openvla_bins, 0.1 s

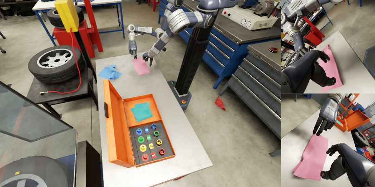R -54 -379 1262, 4 64 76, 11 76 -64, 63, tips 15 8 124, 24 86 126, 7 86 125, -10 41 66, -22 39 60. L 73 -289 1187, -4 63 78, 40 72 -56, 63, tips 15 -8 125, 24 -86 126, 7 -85 126, -10 -41 66, -22 -39 59. Base. Camera 817, -1 -63 -77

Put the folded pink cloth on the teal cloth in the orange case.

129 137 126 129 124 122 171 128 128 128 128 128 128 128 128 128 128 128 128 128 128 128 126 125 136 127 134 135 170 128 128 128 128 128 128 128 128 128 128 128 128 128 128 128 128 128 128
